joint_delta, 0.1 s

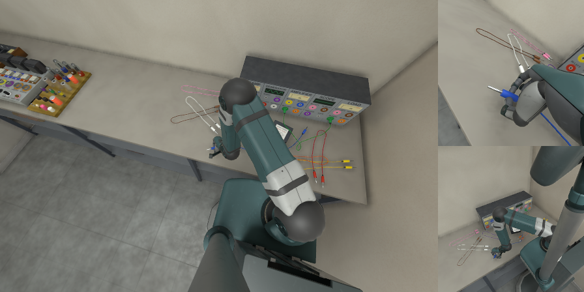R joints -42 67 122 -48 25, 367 317 877, -10 25 -96, 92 39 0, 2, tips 18 34 106, 20 57 107, 7 45 63. Torso joints 850. Base. Camera -3 189 1778, 40 11 -91, 26 -96 0

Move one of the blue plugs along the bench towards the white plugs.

R491530468501501498t502517490i501486492 B500500500
